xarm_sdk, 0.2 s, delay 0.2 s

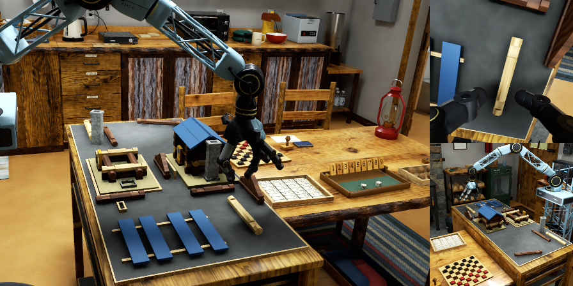R 772 -390 1014, 0 1 -100, 98 18 0, 36, tips 0 -31 175, 30 123 159, 0 28 178, -30 124 157. Camera 226 -1469 1564, 37 86 -36, 93 -37 7
arm.set_servo_cartesian([772.5, -390.0, 1013.8, 179.7, -0.7, 100.6])
arm.set_gripper_position(202)
arm.move_thumb(0.0, -31.0, 175.4)
arm.move_index(30.3, 122.8, 158.8)
arm.move_middle(0.0, 28.5, 177.9)
arm.move_ring(-30.3, 124.2, 156.8)

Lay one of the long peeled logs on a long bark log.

arm.set_servo_cartesian([788.1, -424.0, 940.5, 179.5, 0.0, 91.5])
arm.set_gripper_position(203)
arm.move_thumb(0.0, -31.2, 175.3)
arm.move_index(30.3, 125.3, 156.4)
arm.move_middle(0.0, 29.0, 177.9)
arm.move_ring(-30.3, 123.9, 157.2)
